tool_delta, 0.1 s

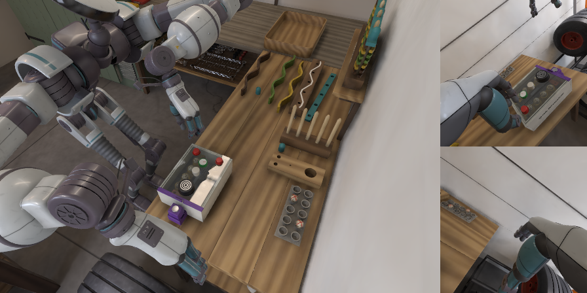R -116 597 171, -1 100 0, 90 1 -44, 119, tips 21 -14 152, 30 130 154, 6 130 154. L -128 684 632, 1 100 -1, -74 1 67, 30, tips 21 -33 153, 34 -83 155, 9 -83 155. Base. Camera 880, -1 78 63, 100 2 0

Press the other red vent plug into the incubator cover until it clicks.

R500500500t500500500i500500500m500500500 L497520477499500500501t500501500i500500500m500499499 B500500500
